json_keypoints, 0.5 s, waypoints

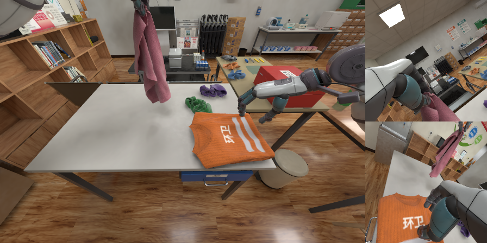R 572 -272 1036, 5 8 -100, 50 86 10, 52, tips 21 22 153, 29 94 154, 6 95 155. L 776 128 1335, 56 -9 -82, -81 14 -57, 1, tips 18 -45 153, 29 -66 156, 6 -67 154. Base. Head 0 46. Camera 228 -1 1355, 70 0 -72, 0 -100 0
{"right": {"points": [565.8, -281.5, 1155.0, 553.4, -302.8, 1032.1, 589.6, -240.5, 1038.9], "thumb": [21.4, 21.6, 153.1], "index": [29.4, 94.3, 154.1], "middle": [5.7, 94.5, 154.6]}, "left": {"points": [709.0, 139.3, 1433.5, 767.6, 129.5, 1328.7, 784.7, 126.5, 1340.7], "thumb": [18.1, -44.9, 153.5], "index": [29.1, -65.8, 155.8], "middle": [6.3, -67.0, 153.9]}, "base": [0.0, 0.0, 0.000], "head": [-0.001, 0.800]}

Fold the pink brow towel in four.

{"right": {"points": [565.5, -280.8, 1154.9, 552.9, -302.6, 1032.0, 589.6, -239.6, 1038.9], "thumb": [21.3, 21.3, 153.1], "index": [29.5, 94.5, 154.3], "middle": [5.7, 94.9, 154.2]}, "left": {"points": [708.4, 140.2, 1434.0, 767.9, 129.7, 1329.9, 784.1, 126.8, 1341.3], "thumb": [24.5, -75.3, 141.4], "index": [28.6, -42.0, 145.7], "middle": [6.7, -59.8, 150.2]}, "base": [0.0, 75.8, 0.000]}
